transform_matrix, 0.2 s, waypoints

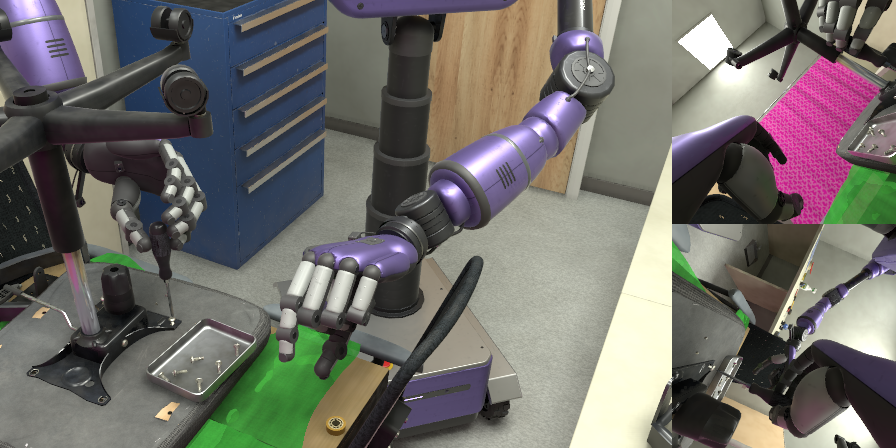R 535 -664 921, 97 -1 -24, 3 100 6, 26, tips 27 55 218, 37 106 219, 6 107 219, -21 102 213, -48 106 191. L 812 -475 846, 55 -51 -66, -27 64 -72, 45, tips 27 -33 218, 27 -132 220, 11 -76 130, -17 -70 116, -37 -68 104. Camera 1647 -705 1605, -81 26 -52, 29 96 2
right matrix: -0.236 0.028 0.971 0.535 0.065 0.998 -0.013 -0.664 -0.970 0.060 -0.237 0.921; gripper: 0.026; thumb: 0.027 0.055 0.218; index: 0.037 0.106 0.219; middle: 0.006 0.107 0.219; ring: -0.021 0.102 0.213; little: -0.048 0.106 0.191
left matrix: -0.789 -0.268 0.553 0.812 -0.575 0.639 -0.510 -0.475 -0.217 -0.721 -0.659 0.846; gripper: 0.045; thumb: 0.027 -0.033 0.218; index: 0.027 -0.132 0.220; middle: 0.011 -0.076 0.130; ring: -0.017 -0.070 0.116; little: -0.037 -0.068 0.104

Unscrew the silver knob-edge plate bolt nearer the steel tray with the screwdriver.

right matrix: -0.218 0.236 0.947 0.533 0.113 0.970 -0.216 -0.659 -0.969 0.060 -0.238 0.923; gripper: 0.011; thumb: 0.031 0.083 0.210; index: 0.035 0.087 0.212; middle: 0.007 0.099 0.215
left matrix: -0.789 -0.269 0.553 0.812 -0.575 0.639 -0.510 -0.475 -0.216 -0.721 -0.659 0.846; index: 0.026 -0.131 0.220; middle: 0.011 -0.076 0.129; ring: -0.018 -0.071 0.115
